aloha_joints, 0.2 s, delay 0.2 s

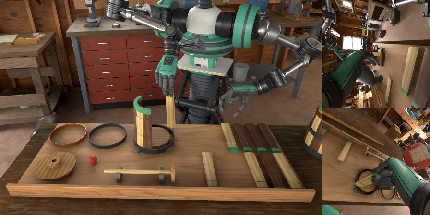R joints 116 26 -105 111 70 -70 80, 476 20 1002, -5 -1 -100, 98 17 -5, 9, tips 16 38 125, 21 63 127, 3 62 128, -10 40 66, -22 39 60. L joints -44 61 33 132 112 -45 -110, 367 237 904, 63 -22 -74, 16 98 -15, 40, tips 15 -20 124, 24 -74 125, 7 -75 126, -10 -40 66, -21 -39 59. Torso joints 256. Base. Camera 1251 368 1440, -76 -39 -52, -45 90 -1
[-0.766, 1.069, 0.568, 2.301, 1.948, -0.794, -1.919, 0.42, 0.015, -0.020, 0.124, 0.024, -0.074, 0.125, 0.007, -0.075, 0.126, -0.010, -0.040, 0.066, -0.021, -0.039, 0.059, 2.018, 0.459, -1.825, 1.929, 1.219, -1.224, 1.399, 0.10, 0.016, 0.038, 0.125, 0.021, 0.063, 0.127, 0.003, 0.062, 0.128, -0.010, 0.040, 0.066, -0.022, 0.039, 0.060, 0.256, 0.000, 0.000, 0.000]

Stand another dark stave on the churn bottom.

[-0.832, 1.043, 0.674, 2.224, 1.790, -0.976, -1.402, 0.42, 0.015, -0.019, 0.124, 0.024, -0.074, 0.125, 0.007, -0.074, 0.126, -0.010, -0.040, 0.065, -0.021, -0.039, 0.059, 2.019, 0.932, -1.903, 2.177, 1.224, -0.830, 0.641, 0.00, 0.016, 0.053, 0.120, 0.022, 0.057, 0.125, 0.004, 0.054, 0.126, -0.010, 0.040, 0.066, -0.021, 0.039, 0.060, 0.256, 0.000, 0.000, 0.000]
